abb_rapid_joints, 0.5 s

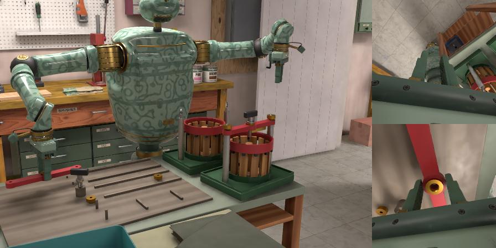R joints 107 105 -119 99 -121 84 63, 279 -601 64, -1 -1 -100, -100 2 1, 42. L joints 100 70 -72 107 152 -141 -63, 432 379 302, -1 0 -100, 41 -91 0, 24. Torso joints 319. Base. Camera 1511 -1031 570, -74 62 -26, 64 77 1
T_ROB_R: MoveAbsJ [106.6,105.0,-119.4,99.2,-120.7,83.5,63.2], vmax, fine, tool0;
T_ROB_R: g_MoveTo 41.8;
T_ROB_L: MoveAbsJ [99.9,69.7,-71.8,106.6,151.7,-141.0,-63.0], vmax, fine, tool0;
T_ROB_L: g_MoveTo 23.9;
Set_torso [318.9];
Set_base [0.0,0.0,0.0];

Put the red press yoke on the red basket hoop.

T_ROB_R: MoveAbsJ [107.5,102.7,-107.1,124.0,-128.0,103.1,82.0], vmax, fine, tool0;
T_ROB_R: g_MoveTo 31.7;
T_ROB_L: MoveAbsJ [99.6,69.8,-71.7,106.6,151.5,-140.8,-63.3], vmax, fine, tool0;
Set_base [-0.1,-0.1,0.0];
